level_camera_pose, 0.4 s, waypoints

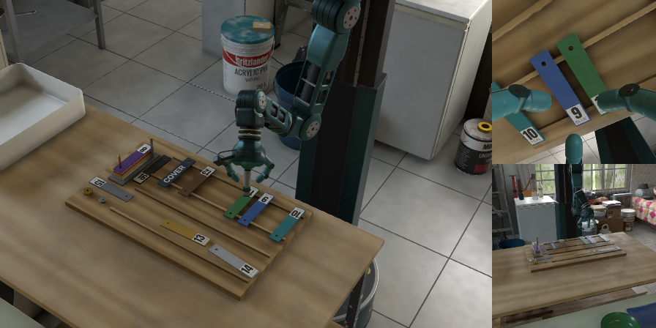R 41 1213 1373, 0 100 0, 5 0 100, 51, tips 0 -34 138, 29 17 139, -29 17 138. Base. Camera 1326, 2 64 77, 100 -3 0
R510803593500600500505500600051t500500500i500500500m500500500 B500500500

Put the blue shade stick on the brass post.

R519814590500600500506500600052i501500501
